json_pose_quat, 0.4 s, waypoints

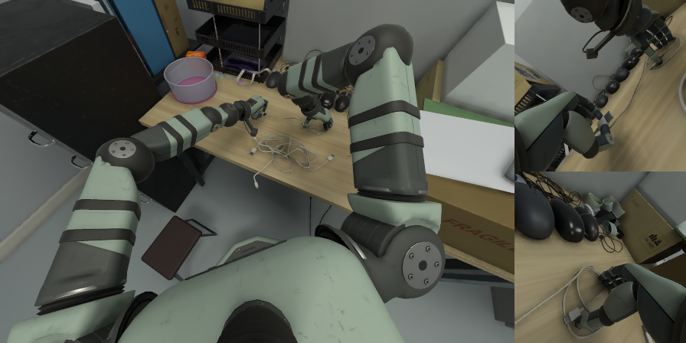R 504 -407 763, 8 -4 -100, -27 -96 2, 68, tips 12 -1 105, 17 79 105, 5 80 105, -10 80 102. L 608 -217 793, 26 -39 -88, -48 74 -47, 5, tips 14 -26 90, 15 -50 92, 5 -38 53, -8 -37 47. Camera 116 -22 1283, 45 -16 -88, -33 -94 0
{"right": {"position": [0.504, -0.407, 0.763], "rotation": [0.015, 0.990, -0.137, 0.044], "gripper": 0.068, "thumb": [0.012, -0.001, 0.105], "index": [0.017, 0.079, 0.105], "middle": [0.005, 0.080, 0.105], "ring": [-0.010, 0.080, 0.102]}, "left": {"position": [0.608, -0.217, 0.793], "rotation": [0.072, -0.275, 0.930, -0.232], "gripper": 0.005, "thumb": [0.014, -0.026, 0.090], "index": [0.015, -0.050, 0.092], "middle": [0.005, -0.038, 0.053], "ring": [-0.008, -0.037, 0.047]}}

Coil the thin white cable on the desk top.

{"right": {"position": [0.501, -0.410, 0.760], "rotation": [0.029, 0.882, -0.470, 0.033], "gripper": 0.067, "thumb": [0.012, 0.000, 0.105], "middle": [0.002, 0.078, 0.105]}, "left": {"position": [0.597, -0.238, 0.791], "rotation": [0.080, -0.276, 0.925, -0.249], "gripper": 0.000, "thumb": [0.015, -0.033, 0.087], "index": [0.016, -0.043, 0.088]}}
